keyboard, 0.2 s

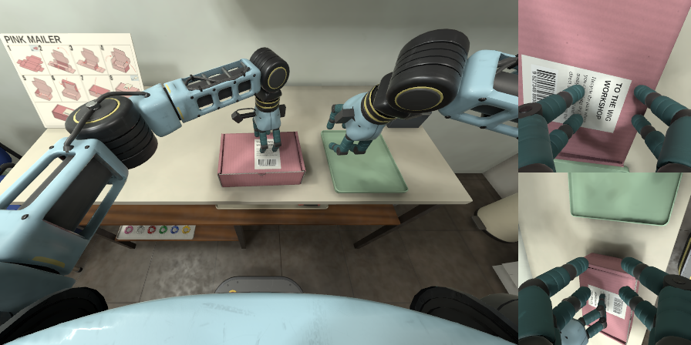R 188 323 321, -4 89 44, 6 45 -89, 33, tips 19 -24 131, 19 25 131, -19 24 131, -19 -24 131. L 19 434 405, 0 100 2, -24 -2 97, 50, tips 19 38 131, 19 -28 130, -19 -33 130, -19 39 130. Base. Head 0 56. Camera 1283, 0 83 56, 100 0 0

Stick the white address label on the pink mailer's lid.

L> s2 z14 thumb 0 2 0 index 0 -6 1 middle 0 -5 0 ring 0 1 0
